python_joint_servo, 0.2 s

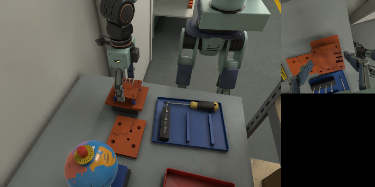R joints 51 47 13 88 -13 46 63, 447 -377 99, 1 -1 -100, -99 10 -1, 110. Torso joints 397. Base. Camera 902 -241 589, -65 -12 -75, -14 99 -3
arm.servo_j([0.893, 0.814, 0.230, 1.537, -0.230, 0.804, 1.098])
arm.gripper.move(0.110)
torso.move(0.397)
base.move(0.000, 0.000, 0.000)

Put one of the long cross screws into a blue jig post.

arm.servo_j([0.893, 0.795, 0.232, 1.537, -0.224, 0.823, 1.096])
arm.gripper.move(0.070)
